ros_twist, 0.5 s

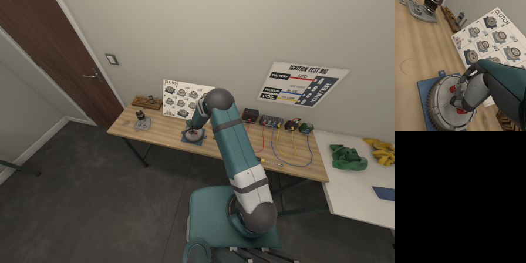R 603 240 74, 0 0 -100, 93 38 0, 11, tips 19 29 107, 18 65 107, 7 45 64. Base. Head 1 54. Camera 13 174 876, 59 1 -81, 2 -100 0

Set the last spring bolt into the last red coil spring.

twist: {linear: {x: -0.010, y: -0.081, z: 0.060}, angular: {x: 0.00, y: 0.00, z: -0.12}}
gripper: {position: 0.011}
thumb: {thumb_x: -0.002, thumb_y: -0.001, thumb_z: 0.001}
index: {index_x: -0.002, index_y: 0.002, index_z: 0.002}
middle: {middle_x: -0.002, middle_y: 0.000, middle_z: 0.013}
cmd_vel: {linear: {x: 0.000, y: 0.000}, angular: {z: 0.000}}
head: {pan: 0.00, tilt: 0.00}
